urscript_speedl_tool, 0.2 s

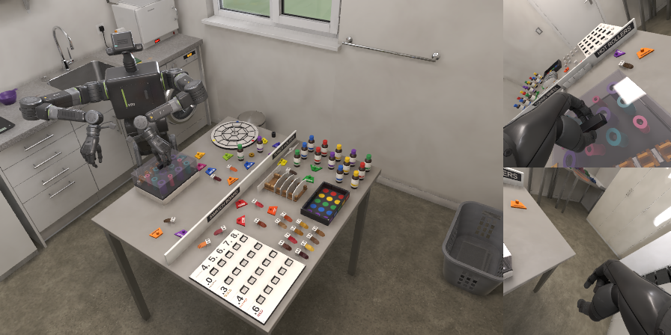R -817 1156 1493, 1 100 0, -24 0 -97, 12, tips 15 27 124, 15 66 125, 6 43 74, -10 40 66, -21 39 60. L -499 1179 1499, 0 100 0, -83 0 55, 18, tips 15 -30 124, 24 -62 126, 7 -63 125, -10 -43 56, -22 -42 51. Base. Camera 1313, -4 63 77, 100 6 0

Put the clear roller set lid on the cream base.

speedl(in_tool([0.000, 0.000, 0.000, 0.00, 0.00, 0.00]), a=5) # right
rq_move(222) # right
set_thumb([0.000, 0.000, 0.000]) # right
set_index([0.000, 0.000, 0.000]) # right
set_middle([0.000, 0.000, 0.000]) # right
set_ring([0.000, 0.000, 0.000]) # right
set_little([0.000, 0.000, 0.000]) # right
speedl(in_tool([-0.005, -0.004, -0.062, 0.00, 0.00, 0.00]), a=5) # left
rq_move(201) # left
set_thumb([0.000, 0.000, 0.000]) # left
set_index([0.001, -0.010, 0.000]) # left
set_middle([0.000, 0.000, 0.000]) # left
set_ring([0.000, 0.003, 0.005]) # left
set_little([0.000, 0.000, 0.000]) # left
set_base([0.000, 0.000, 0.00])
